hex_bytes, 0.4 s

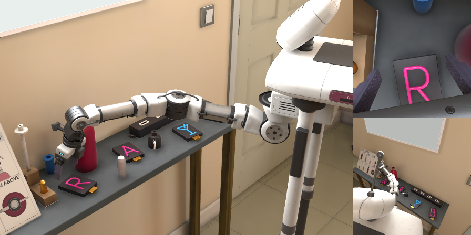R -394 944 1370, -29 95 12, 40 1 92, 94. Base. Camera 1015, 0 48 88, 100 1 0

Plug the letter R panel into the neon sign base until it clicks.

83580C8447DA7EE879254800800800
